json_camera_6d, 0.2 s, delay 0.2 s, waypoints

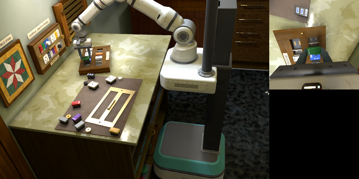R -326 -218 1737, 9 79 60, -99 10 1, 46. Base. Camera 940, -9 -79 -60
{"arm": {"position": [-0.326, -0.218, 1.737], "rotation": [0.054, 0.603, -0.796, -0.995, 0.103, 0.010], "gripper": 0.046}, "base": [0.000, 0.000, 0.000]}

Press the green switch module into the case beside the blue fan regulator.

{"arm": {"position": [-0.326, -0.215, 1.739], "rotation": [0.054, 0.602, -0.796, -0.995, 0.103, 0.011], "gripper": 0.036}, "base": [0.001, 0.000, 0.000]}
